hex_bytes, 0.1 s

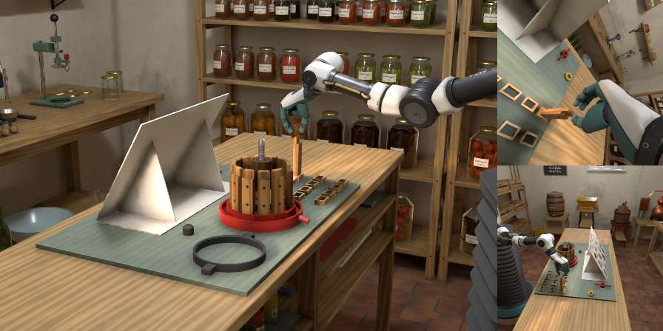R 140 473 1934, 14 95 27, -90 0 44, 16, tips 15 31 125, 24 63 125, 6 63 126, -10 40 66, -21 39 59. Base. Camera 639, 0 29 96, 100 0 0

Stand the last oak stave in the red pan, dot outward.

80C7FC81F800800800D46800800800800800800800800800800800800800800800800800800
